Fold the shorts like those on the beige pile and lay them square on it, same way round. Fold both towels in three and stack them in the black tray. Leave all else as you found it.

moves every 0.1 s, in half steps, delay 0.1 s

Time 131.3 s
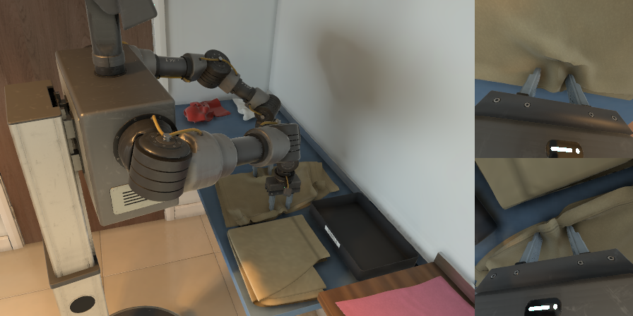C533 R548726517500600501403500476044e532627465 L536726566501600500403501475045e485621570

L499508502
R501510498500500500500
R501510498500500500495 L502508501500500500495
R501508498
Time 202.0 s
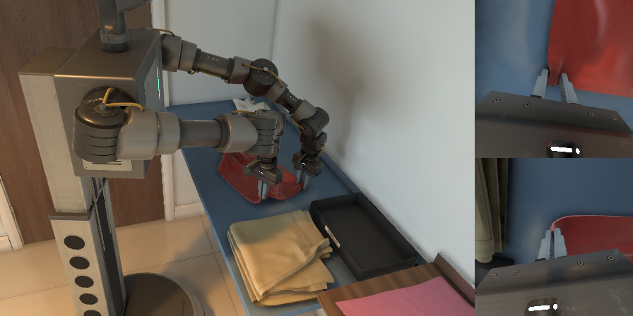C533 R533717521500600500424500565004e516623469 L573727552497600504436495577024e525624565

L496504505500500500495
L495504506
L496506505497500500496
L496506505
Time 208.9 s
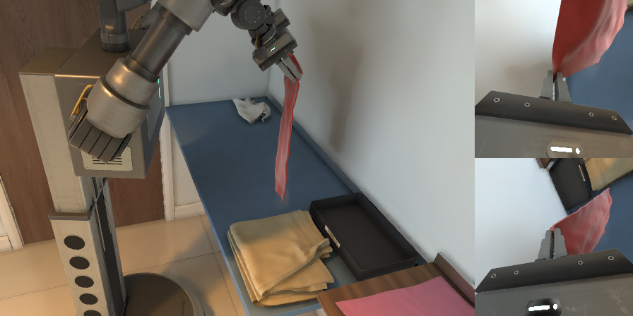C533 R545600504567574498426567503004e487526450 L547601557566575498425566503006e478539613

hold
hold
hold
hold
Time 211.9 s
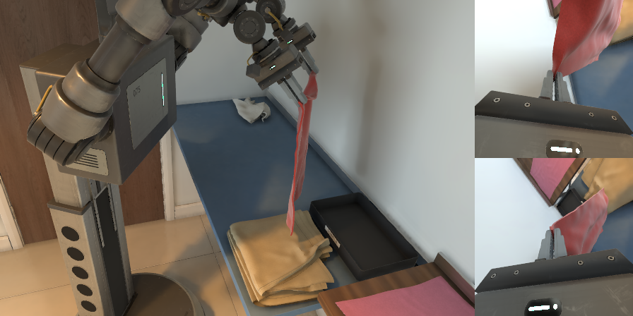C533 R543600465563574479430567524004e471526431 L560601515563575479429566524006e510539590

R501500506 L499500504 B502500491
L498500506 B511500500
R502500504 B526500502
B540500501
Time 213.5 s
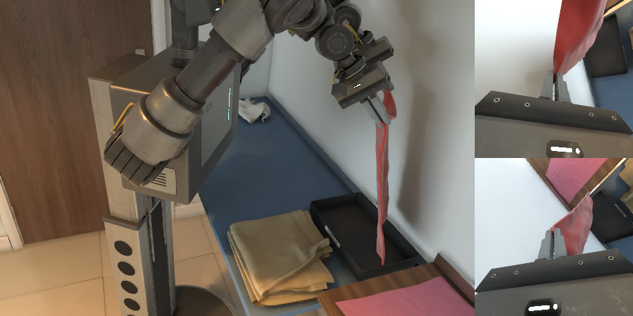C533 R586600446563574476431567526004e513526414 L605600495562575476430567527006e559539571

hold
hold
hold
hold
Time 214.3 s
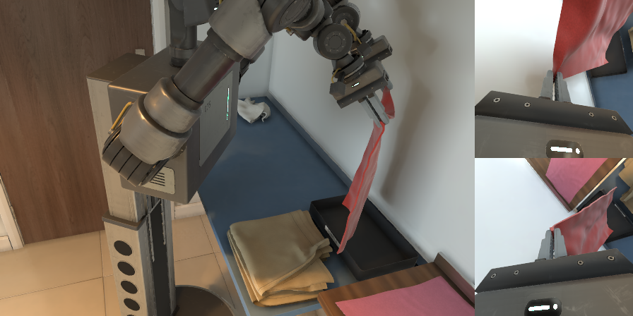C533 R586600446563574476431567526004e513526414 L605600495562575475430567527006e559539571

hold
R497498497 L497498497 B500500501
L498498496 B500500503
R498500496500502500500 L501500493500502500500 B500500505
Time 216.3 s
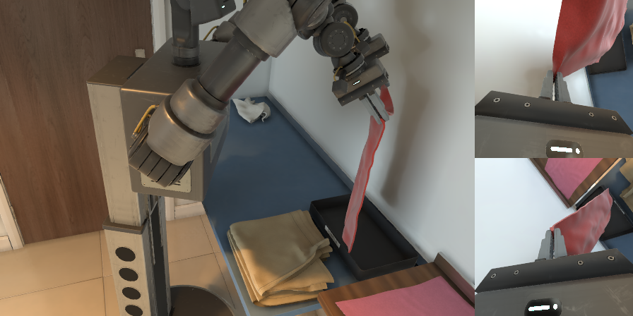C533 R587600450563574478430567524004e523525413 L604601500563575478429566524006e548537574

R490500456500510500500 L506500451498510499500 B500500525
R488500454500512500500 L506498448498510499500 B500500525
R489500453500512500500 L507498447500510500500 B500500525
R489498453500512500500 L507500447500510500500 B500500524
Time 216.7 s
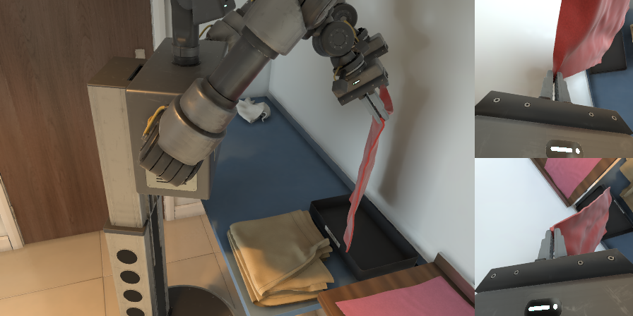C533 R587600451563574479430567524004e527523413 L604600501563575478429567524006e544537574

R488500451500510500500 L507500444500512500500e515496463 B500500524
R488500454500510500500 L506500445498512499500 B500500524
R488500454498512499500 L506498448500510500500 B500500524
R488500454498512499500e488494480 L506500448500510500500 B500500523
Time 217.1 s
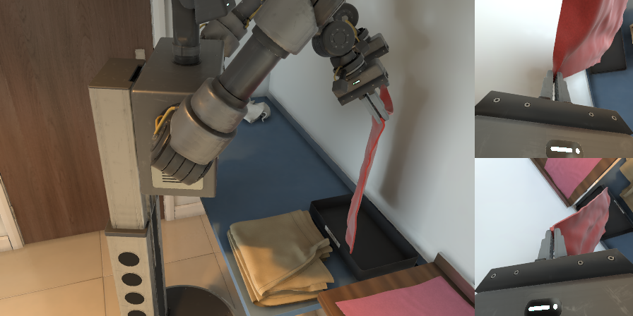C533 R587600451564574479430567524004e530523412 L604601500563575478429567524006e541537573

R490500456500510500500e486492476 L508500449500510500500 B500500522
R490498456500510500500e490494474 L508500449498510499500 B500500521
R490498456500510500500e495496475 L506498451498510499500 B500500520
R490500458500510500500e493498477 L505500453500510500500 B500500519
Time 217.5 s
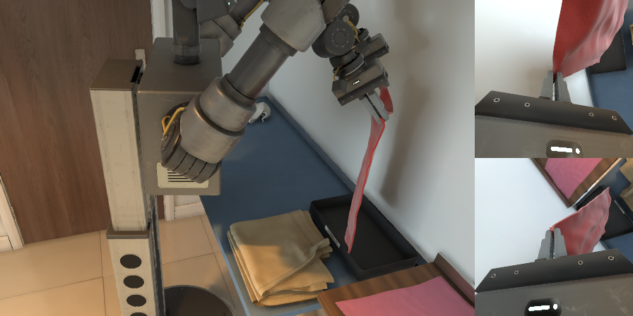C533 R587600450564574478430567524004e532521412 L604601500563575478429566524006e538537571

R490500461500510500500 L505500455500510500500 B500500518
R491500464500510500500 L506500458500508500500 B500500517
R491498467500508500500 L503498461500508500500 B500500516
R492498468500508500500 L503498464500508500500 B500500514
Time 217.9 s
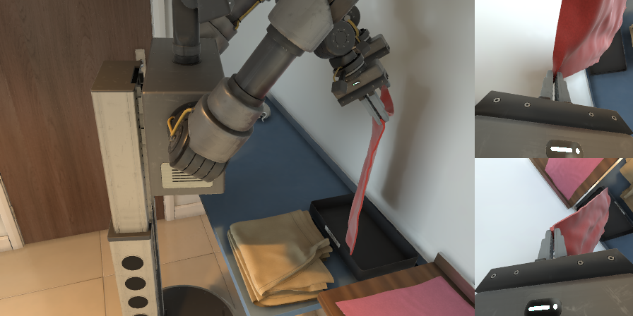C533 R587600449563574478430567525004e535521412 L604601499562575477429566525006e536538570

R491500470500508500500 L503498464500508497500 B500500513
R491500472500506500500 L504500467498506499500 B500500511
R495500475500506500500 L503500471500506500500 B500500509
R495500478500506500500 L503500474 B500500508
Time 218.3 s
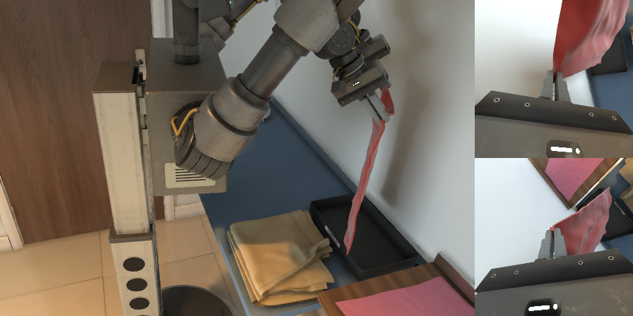C533 R586600448563574477430567525004e537521411 L604600498563574477430567525006e534539568

R495500481 L502500478500504500500 B500500506
R495500483500504500500 L501500483500504500500 B500500504
R497500487 L501498486
R498498490 L502498488500502500500e499494489
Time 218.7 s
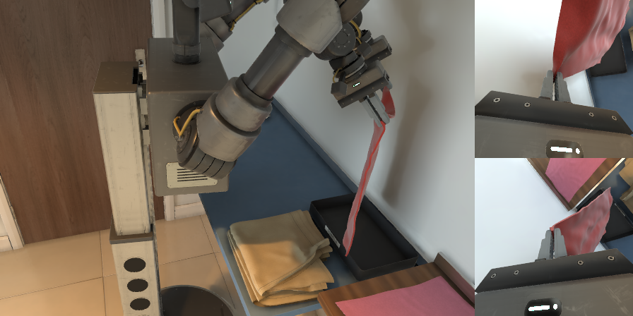C533 R586600446563574477430567526004e537521410 L605601496562575476430566526006e534539567

R498498493500502500500 L501500493
R497500495 L499500494
hold
hold
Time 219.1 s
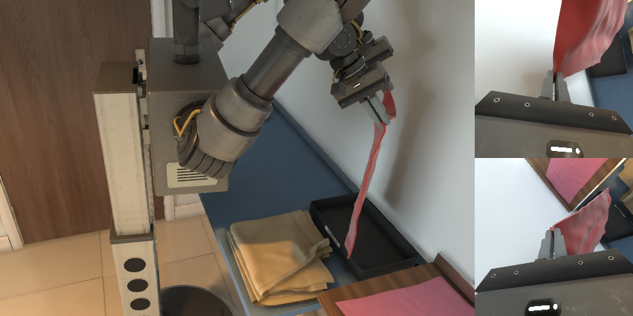C533 R586600445562574476431567527004e537521409 L605601494562575476430566527006e534538565

R500498500
L500500500500502500500
hold
hold
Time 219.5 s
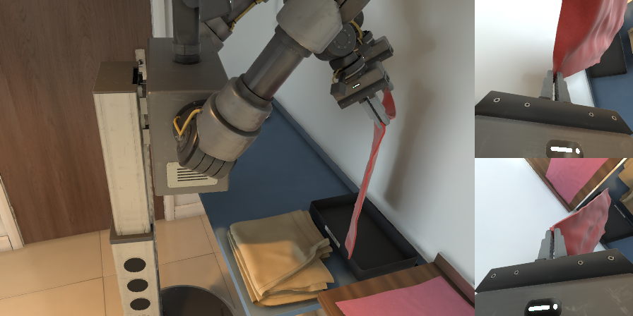C533 R586600445562574476431567527004e537521408 L605601494562575475430566527006e534538565

hold
hold
hold
hold
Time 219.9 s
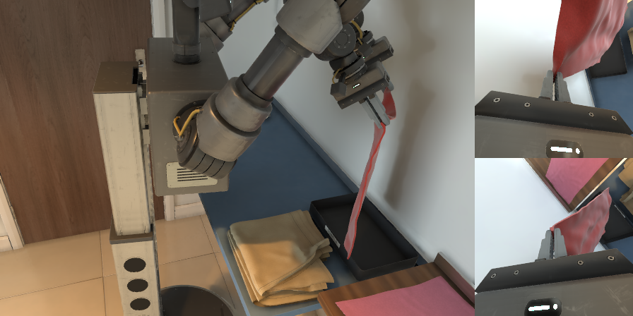C533 R586600445562574476431567527004e537521408 L605601494561575475430566527006e534539565

hold
hold
hold
hold
hold
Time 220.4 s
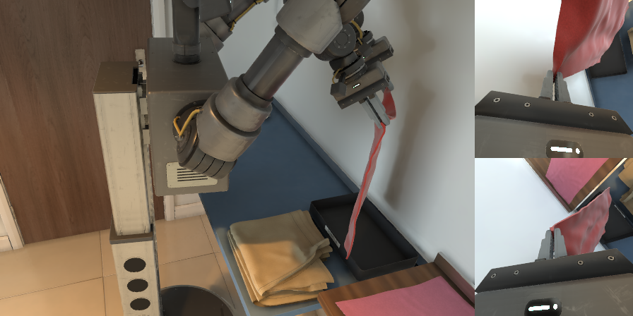C533 R586600445562574476431567527004e537521408 L605601494561575475430566527006e534539565

hold
hold
R502500501500498500500 L496500502500498500500
R505502504500494500500e494496495 L493502502500494500500
R509504505500490503500e496498489 L489504504500488503500
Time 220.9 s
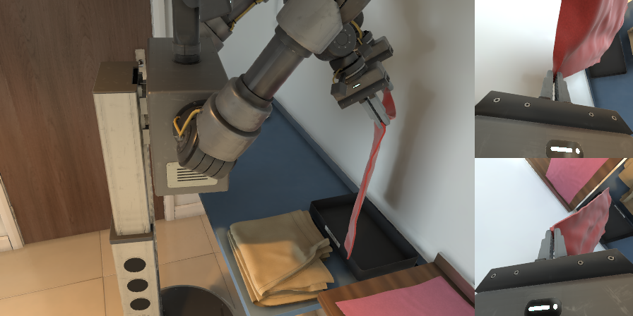C533 R586600445562574476430567526004e537521408 L604601494562575476430566527006e534538565

R509506505500486503500 L487506507500486503500
R512508507502482504500 L482506509502482504500
R516508508502480504500 L480508509501480506500
R518508510501478506500 L477508510501478506500
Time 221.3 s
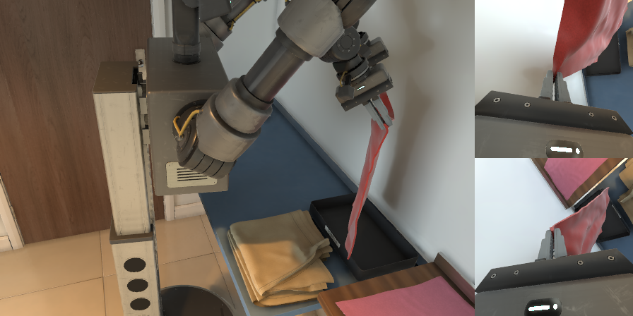C533 R588601446563576483426565519004e538521405 L602602496562576482426565519006e533537563

R518510510499478504500 L477508512501478506500
R515510510499478504500 L477508512502478504500
R515508510502478504500 L477510512501478506500
R515508510501478506500 L476510511501478506500
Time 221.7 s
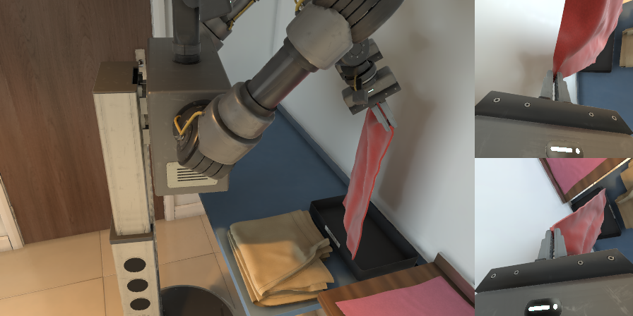C533 R592603448562578492422562507004e541525400 L597604498562578492422562508006e532535559

R518508510501478506500 L477508510501478506500
R517510511499478504500 L477508512502476504500
R515510510500478503500 L477508512501478506500e489488476
R515508510502476504500 L476510511499478504500e481482472
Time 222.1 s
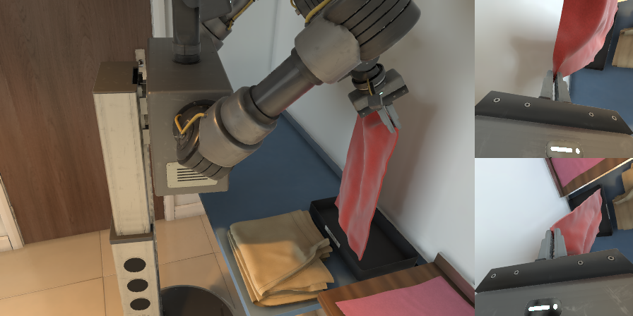C533 R595605450560580501420560495004e545529394 L593606500559580502420559496006e531533554

R515508510501476506500 L476508511499478504500e477476468
R515508510501478506500 L476508511501478506500
R514510509499480504500 L476508511501478506500
R514508509500480503500 L478508511502480504500e490492477
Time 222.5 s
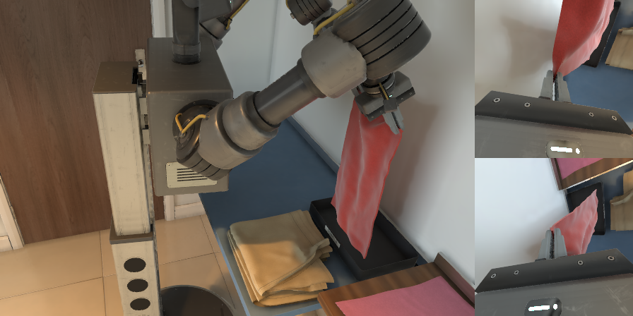C533 R598607452556582511419557483004e548533388 L588607502556582510419557483006e528529549

R512506507500482503500 L482506509502484504500e486488476
R508504506500486503500 L487504507500488503500e485488480
R505504504500490503500 L489502504500490503500e486490486
Le492494491
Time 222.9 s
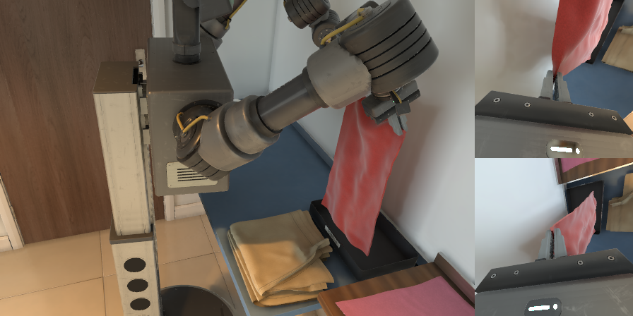C533 R601608453552584517420555475004e550537384 L585609504552584516420555475006e526527545

L497500503
hold
hold
hold
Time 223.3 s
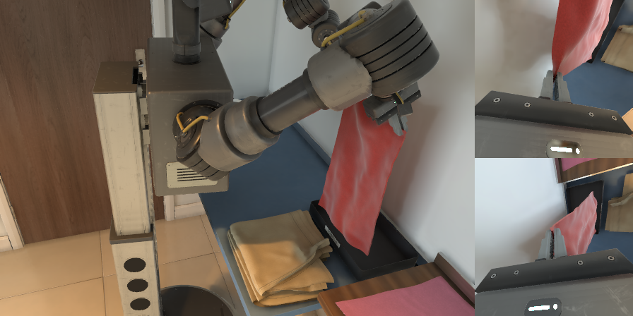C533 R601609454552584517421555474004e550538384 L584609504552584517420554474006e525527544

hold
hold
hold
hold
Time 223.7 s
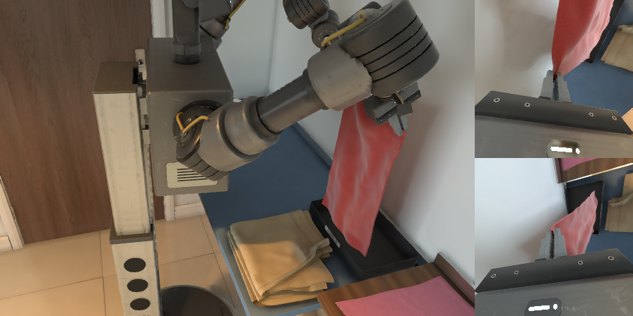C533 R601609453552584517421555474004e550538384 L584609504552584517420554474006e525527544

hold
hold
hold
hold
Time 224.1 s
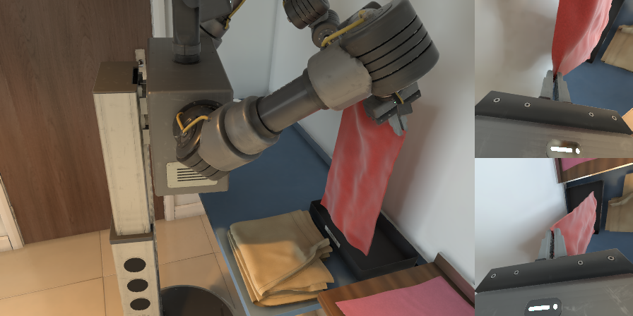C533 R601609454552584517421555474004e550538384 L584609504552584517420554474006e525527544

hold
hold
hold
hold
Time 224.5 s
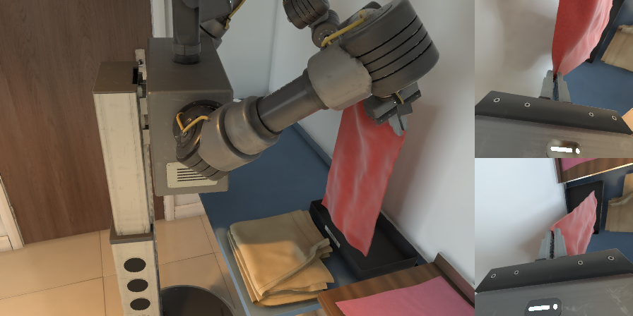C533 R601609454552584517421555474004e550538384 L584609504552584517420554474006e525527544

hold
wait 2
R500506500 L498504499
R498512499 L498512496
R497520497 L498520496498500499500
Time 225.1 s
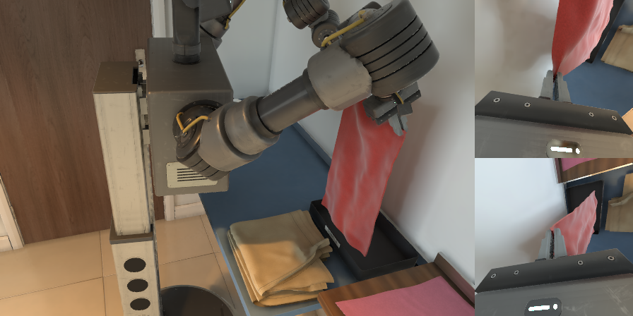C533 R601609454552584517421555474004e550538384 L584609504552584517420554474006e525527544

R498526496e506504502 L499526494
R500534497499500502500 L500532497
R501538498 L501538498
R506540502 L507540501
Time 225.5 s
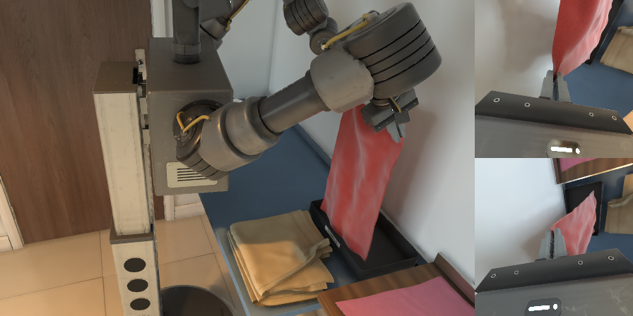C533 R601614453552584517420555474004e552539384 L584614503552584517421555474006e527529543

R516536505 L516536503
R522534508 L522534508
R526530509 L528530510
R530526511 L530528511e517520501
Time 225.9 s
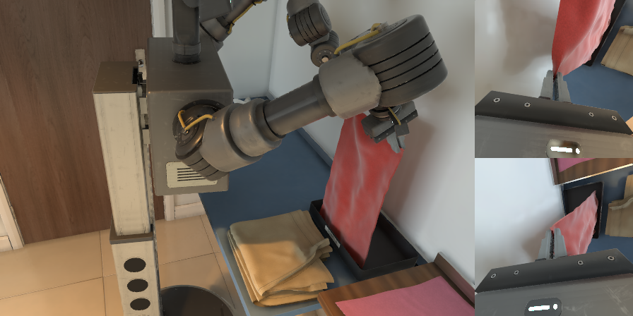C533 R603621454551584517420554474004e557543385 L587621504552584517421555474006e532533542

R532526511 L530524511
R531526510 L531524512
R531524510 L532524511
R530526511 L531528510
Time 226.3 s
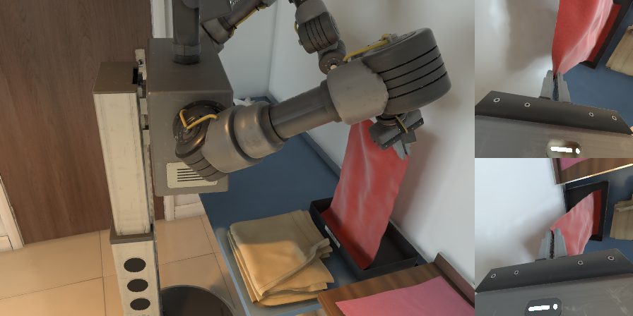C533 R609627456551584517420554474004e561548388 L593627506552584517421555474006e536537543

R530528511500500497500 L529528508
R528530510e519518515 L528530510
R526528509e517518514 L528528510500500497500
R526530509501500498500e517520511 L527530511
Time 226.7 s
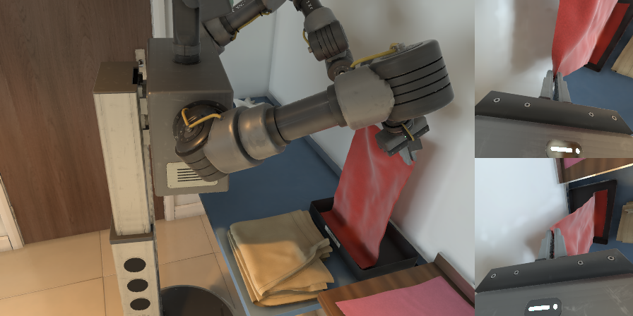C533 R616633458552584517421555474004e565552391 L599632508552584517420555474006e540542543

R526530509 L525530510
R526530509 L525530507
R526530509 L526530509501500498500
R526532509 L526530509
